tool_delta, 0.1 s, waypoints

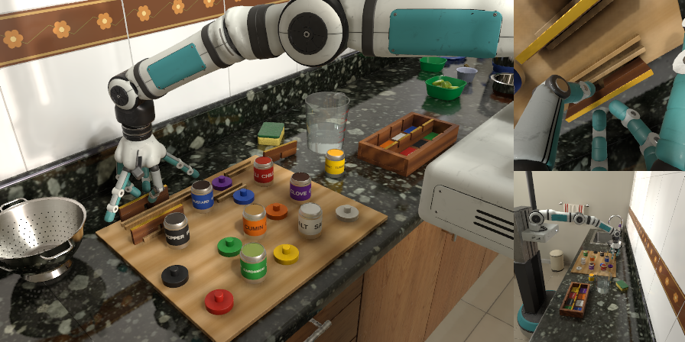R -268 556 874, -6 100 7, -72 -9 69, 26, tips 0 -22 147, 112 -37 129, 12 17 146, -12 17 146, -113 -36 129. Base. Camera 1463, -2 50 86, 100 3 0

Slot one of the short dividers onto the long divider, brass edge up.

R500499507500501500501t500499499i500501501m500501500r500500500l500499500 B500500500
